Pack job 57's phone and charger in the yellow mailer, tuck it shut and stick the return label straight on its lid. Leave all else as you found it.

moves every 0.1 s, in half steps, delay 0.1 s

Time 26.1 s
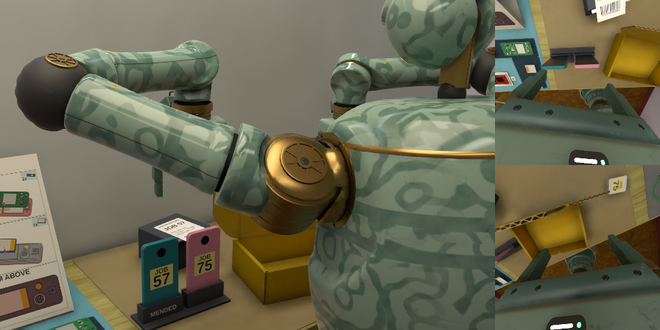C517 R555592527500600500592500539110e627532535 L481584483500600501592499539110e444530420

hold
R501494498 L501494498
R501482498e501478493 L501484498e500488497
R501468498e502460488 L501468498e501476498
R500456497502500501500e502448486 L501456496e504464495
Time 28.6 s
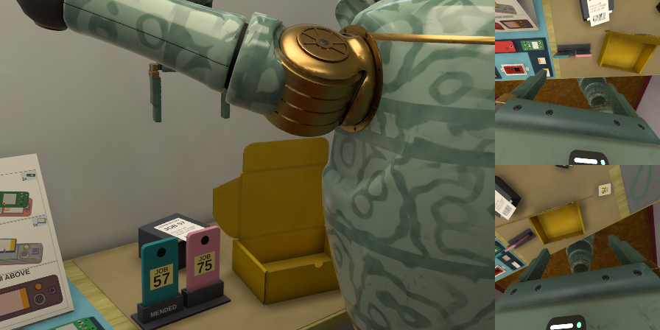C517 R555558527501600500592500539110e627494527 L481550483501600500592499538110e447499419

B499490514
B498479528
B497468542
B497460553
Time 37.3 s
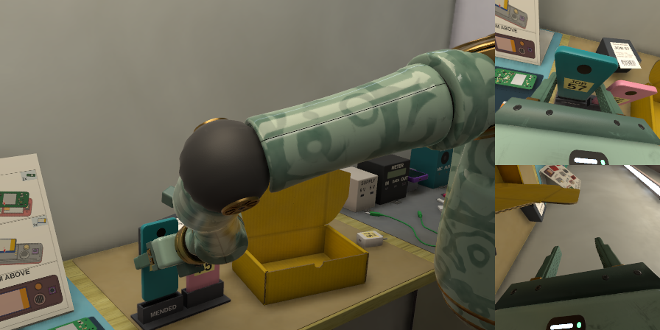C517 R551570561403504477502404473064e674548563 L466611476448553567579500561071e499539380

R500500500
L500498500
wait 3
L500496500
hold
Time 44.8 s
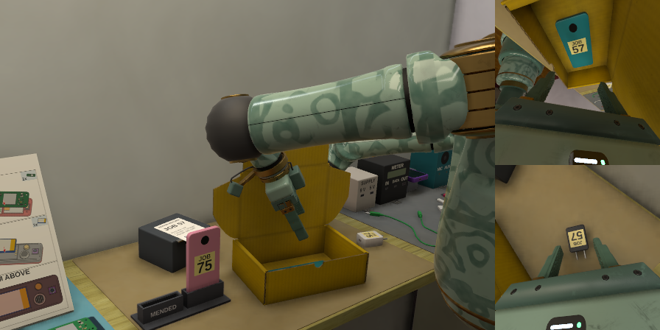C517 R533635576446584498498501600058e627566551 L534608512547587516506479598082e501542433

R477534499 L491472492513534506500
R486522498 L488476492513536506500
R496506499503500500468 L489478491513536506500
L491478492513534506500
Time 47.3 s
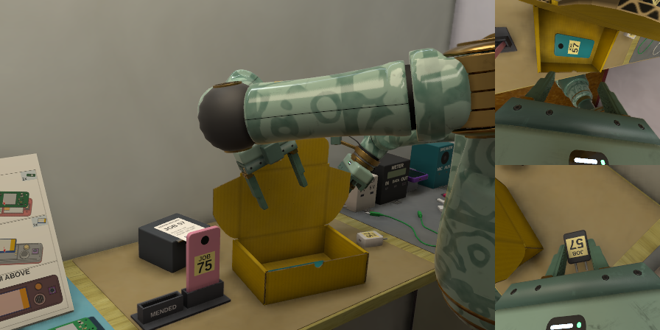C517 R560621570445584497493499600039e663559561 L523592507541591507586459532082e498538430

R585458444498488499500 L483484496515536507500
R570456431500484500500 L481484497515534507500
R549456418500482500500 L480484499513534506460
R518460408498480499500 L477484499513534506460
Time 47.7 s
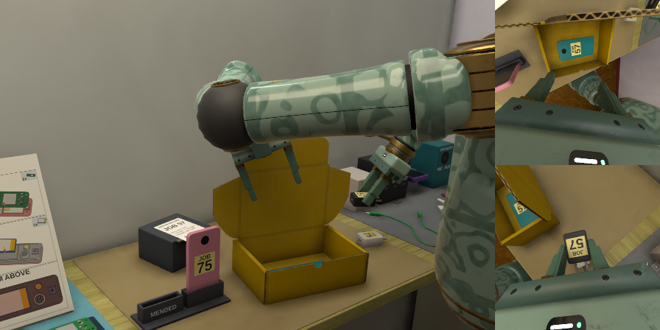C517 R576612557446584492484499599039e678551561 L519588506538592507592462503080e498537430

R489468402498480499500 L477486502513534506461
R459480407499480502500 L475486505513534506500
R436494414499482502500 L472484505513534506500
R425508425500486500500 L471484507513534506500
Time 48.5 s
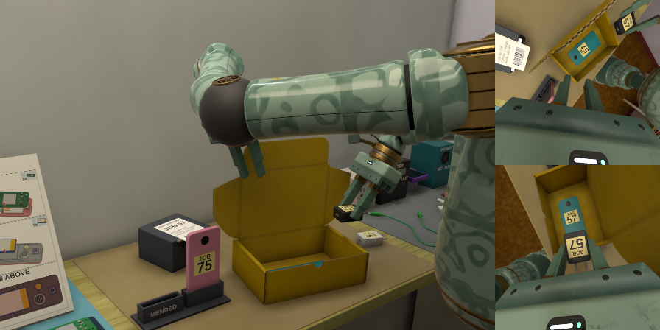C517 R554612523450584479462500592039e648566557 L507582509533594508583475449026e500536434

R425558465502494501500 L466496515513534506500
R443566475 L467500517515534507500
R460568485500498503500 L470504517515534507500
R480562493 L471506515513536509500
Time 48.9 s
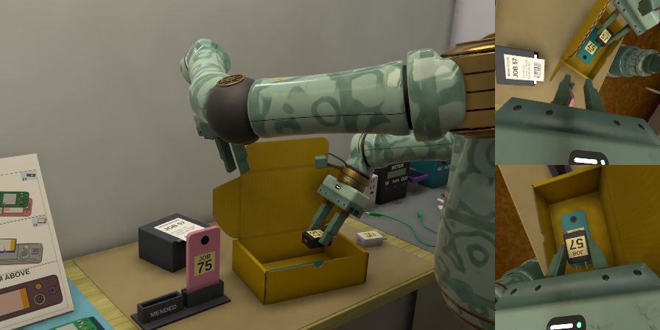C517 R540625517451584477458500591039e635573549 L499582513531595510568485428026e502537438

R496552499 L473508516515536507500
R502538501 L474510515515534507500
R502526501 L477510512513532506500
R502514501 L486506507507520504500
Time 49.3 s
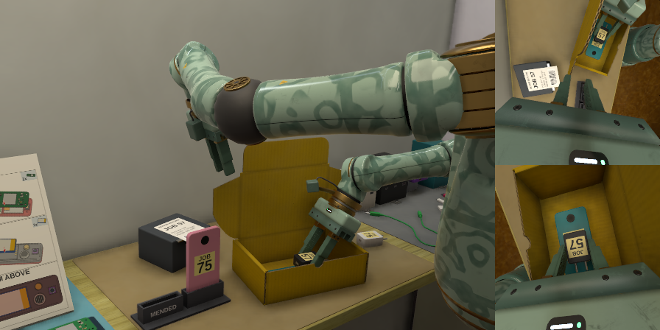C517 R538635516450584477458500591039e635576545 L493584516529595512547497412026e504538443

L496502502503506503500
hold
hold
hold
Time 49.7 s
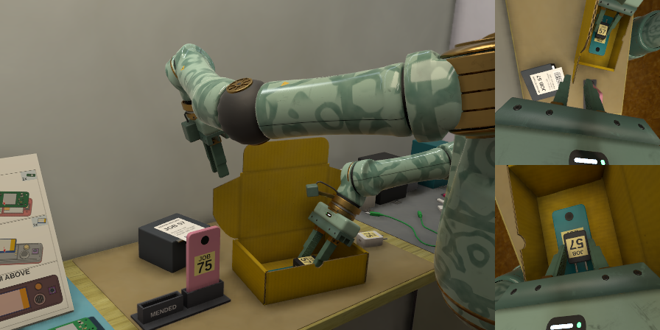C517 R538636516450584477458500591039e635576545 L492585517528595513542500409026e505539443

hold
L498500499
L497498500
hold
hold
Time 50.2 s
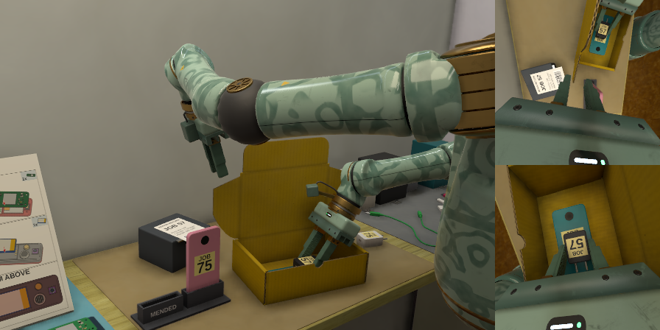C517 R538636516450584477458500591039e635576545 L492585517528595513542500409026e505538443

hold
R501500498500500500517
hold
hold
R500498500
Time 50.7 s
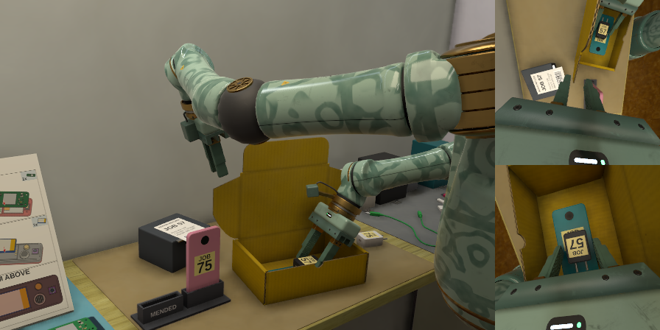C517 R538636516450584477458500591056e635576545 L492585517528595513542500409026e505538443

R503480500
R509450502
R528434511
R557434522
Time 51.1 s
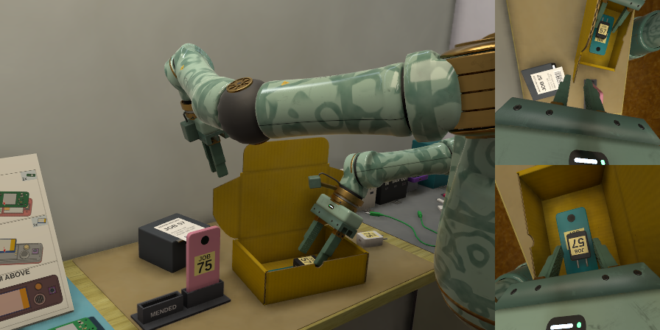C517 R541628517450584477458500591056e638573549 L492585517528595513542500409026e505538443

R578440529499500502500 L503500500
R584444535497500503500
R583446539497500503500
R580448542497498503500
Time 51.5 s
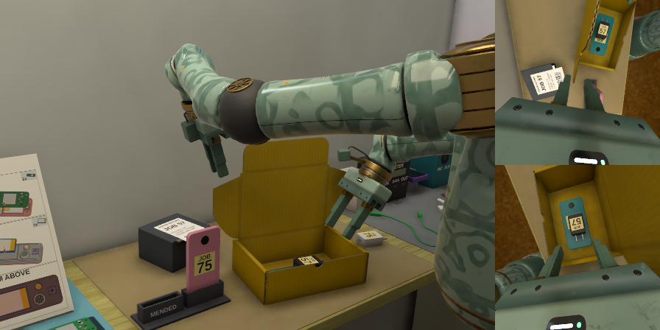C517 R558615524448582477459500591056e656565557 L492585517528595513542500409026e505538443

R578448548496498505470
R574448555496500507500
R562450566495500509500
R543452576494498510500
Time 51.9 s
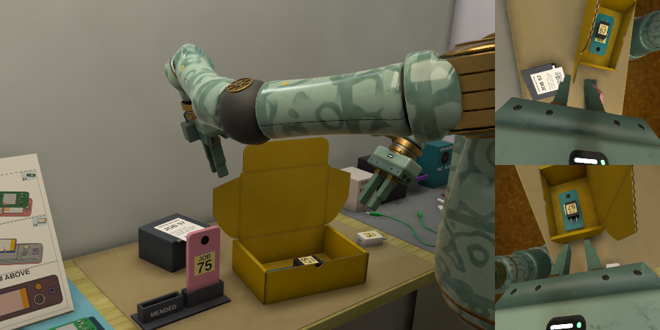C517 R573604536444579475458500591026e675553561 L492585517528595513542500409026e505538443

R509450582494498510500
R472452579495500509500
R462464560498500506500
R478482526
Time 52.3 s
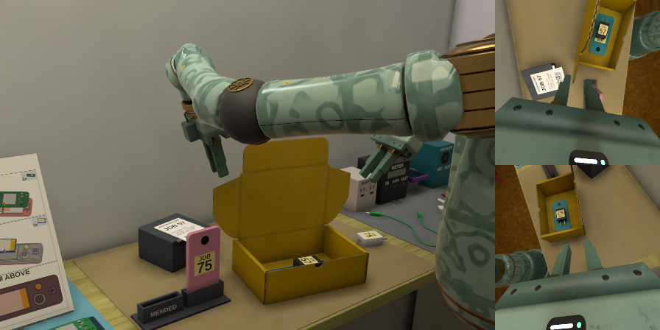C517 R570595552440575471457500590026e676548563 L492585517528595513542500409026e505538443

hold
hold
hold
R484512494497500500500 L506514508498500499500
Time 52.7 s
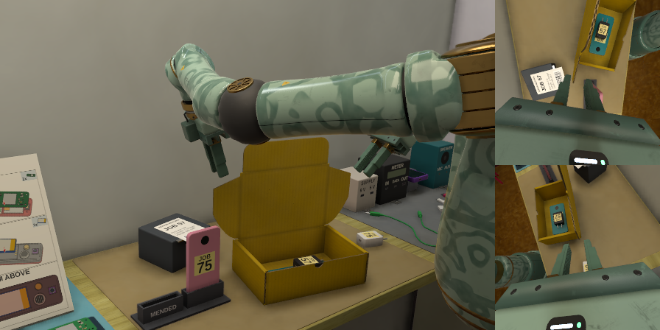C517 R570594553440575472457500590026e675548563 L492585517528595513542500409026e505538443

R471524488 L513530516
R466532484 L515538516
R469534484500500500489 L515540510500500500489
R472534484 L515542505
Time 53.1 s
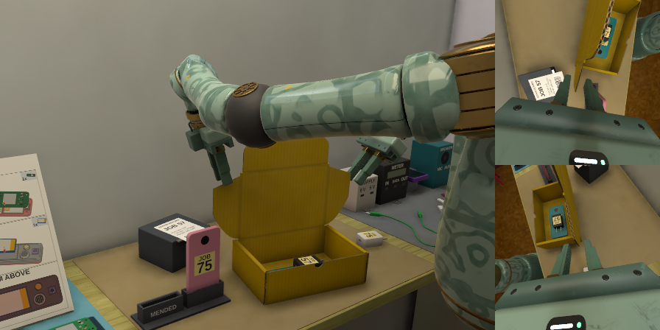C517 R563601550440574470457501590026e668553563 L495592520529595512542499409017e508542447

R475532486 L513538503
R484520491 L509524502
hold
hold
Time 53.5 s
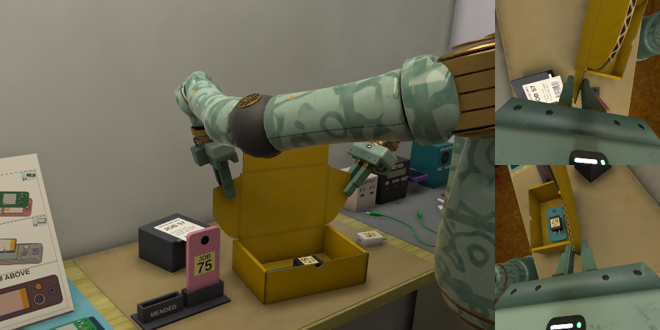C517 R559605548440574470457501590015e665556562 L497598521529595512542499409015e509544447

hold
R500500500500500500485 L498498499500500500485
R500500500
hold
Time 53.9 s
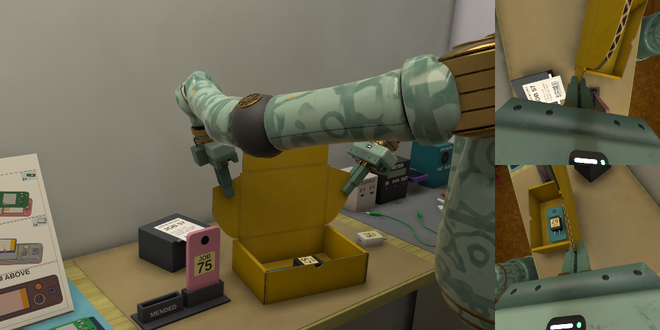C517 R559605548440574470457501590002e665556562 L496598521529595512542499409002e509544447

hold
R502500494501508498500 L503500497499492502500
R503500490501522498500 L504500493500478503500
R505500485503532500500 L506500490502468501500
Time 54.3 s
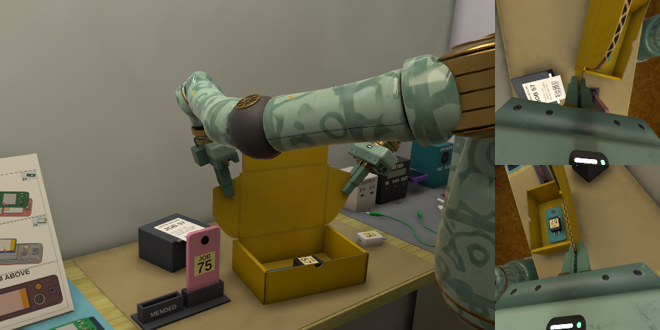C517 R560605548437574476465501594002e666556562 L497598520527595515549500413002e507545444

R506500484503534500500 L508500491502464501500
R503500484501534498500 L506500492500464500500e483502464
R503502484498536499500 L506500492498464499500
R500502484498536499500 L508500494498464499500
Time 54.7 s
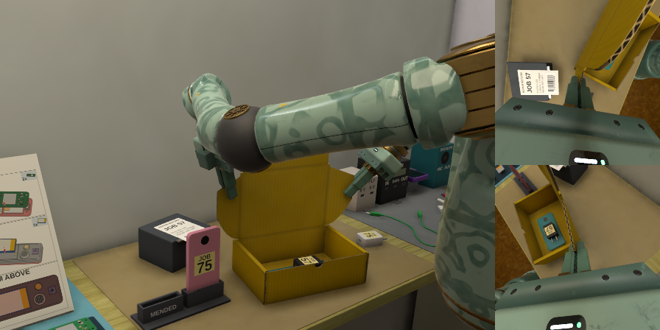C517 R560605545433574491487500599002e669558560 L498598519523595521567501426002e504547438

R500502484501534498500 L508500494500464500500
R497502485501534498500 L508500494499464502500
R497502485498536499500 L508500494497464500500
R495502485498536499500 L510500495497464500500
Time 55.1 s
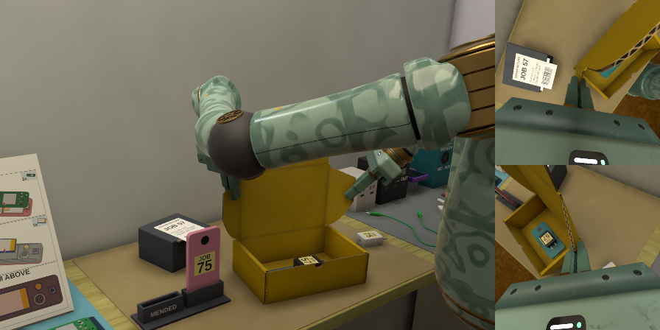C517 R561605542434574512518500598002e667567555 L499598518516595527586500450002e502548431

R495502485500534500500 L510500495499464502500
R495502485500534500500 L510500495500464500500
R493502484500534500500 L511500496500466500500
R492502485502534501500 L511500496502466501500
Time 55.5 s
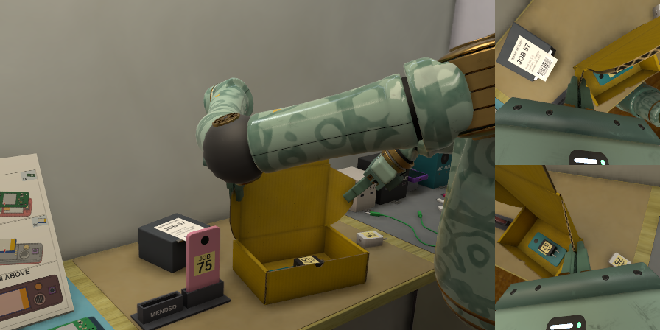C517 R560605539439574529543500590002e660576548 L501598517508595531597500475002e501548427

R492502485503534500500e457540458 L512502495502464501500
R492504485504534501500e458538454 L512502495504464501500
R490504484505532504500e459540447 L512502495504466501500
R491504482506532505500e461540441 L515502495506468502500
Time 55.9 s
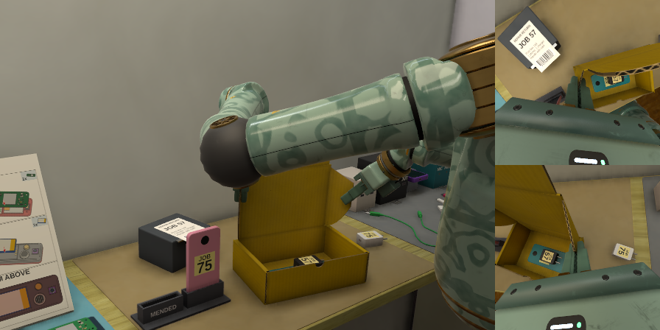C517 R558606536448571547566499576002e651585538 L503598516498594535600502501002e500549424

R491506482508532506500e463536439 L516502493509468502500
R491508482510532506500e467530440 L516504490512468502500
R493508481512530508500 L516506490513470503500
R494510482512528510500 L516508490516472503500
